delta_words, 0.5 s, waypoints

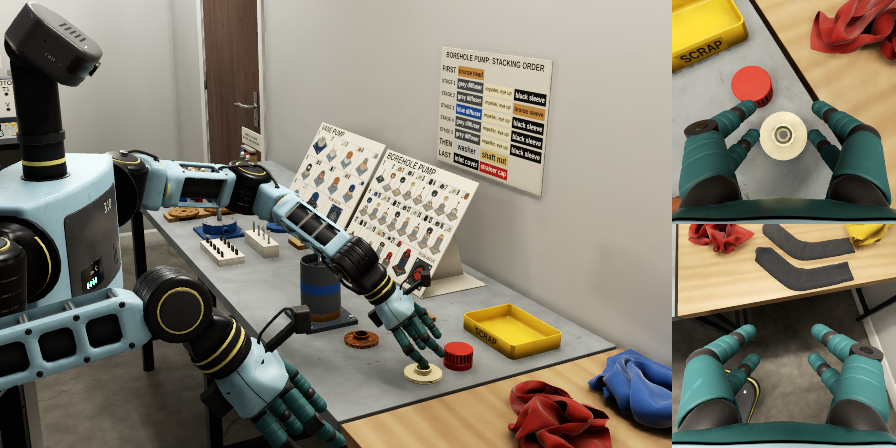R -24 468 724, 62 77 18, 27 0 -96, 56, tips 19 -36 131, 19 36 131, -19 36 131, -19 -36 131. L 176 648 1285, 64 77 -4, -5 0 -100, 57, tips 19 37 131, 19 -37 131, -19 -36 131, -19 36 131. Base. Camera 708, 0 30 95, 100 0 0

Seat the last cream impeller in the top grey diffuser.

R right 0 open 1t500500500i500501500m500501500r500500500 L right 1 down 9 away 1 ccw 2 open 1t500500499i500500500m500500500r500500500 B500500500
